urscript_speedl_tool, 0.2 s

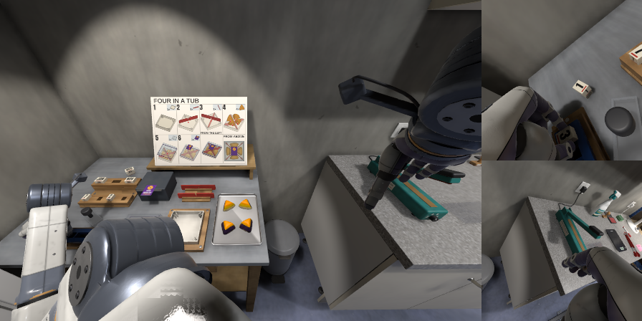R 264 219 216, 0 100 0, 73 0 68, 96, tips 15 -12 123, 21 106 124, 4 106 125, -13 107 122, -28 104 102. L -588 510 286, -1 100 1, 100 1 2, 5, tips 15 -33 124, 15 -62 125, 7 -45 63, -10 -43 56, -22 -42 51. Base. Camera 550, 0 60 80, 100 0 0

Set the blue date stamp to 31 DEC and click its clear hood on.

speedl(in_tool([0.000, 0.000, 0.000, 0.00, 0.00, 0.00]), a=5) # right
rq_move(0) # right
set_thumb([0.000, 0.000, 0.000]) # right
set_index([0.000, 0.000, 0.000]) # right
set_middle([0.000, 0.000, 0.000]) # right
set_ring([0.000, 0.000, 0.000]) # right
set_little([0.000, 0.000, 0.000]) # right
speedl(in_tool([0.003, -0.003, -0.032, 0.00, 0.00, 0.00]), a=5) # left
rq_move(230) # left
set_thumb([-0.002, 0.034, 0.005]) # left
set_index([-0.003, -0.033, 0.005]) # left
set_middle([0.000, 0.000, 0.000]) # left
set_ring([0.000, 0.000, 0.000]) # left
set_little([0.000, 0.000, 0.000]) # left
set_base([0.000, 0.000, 0.00])
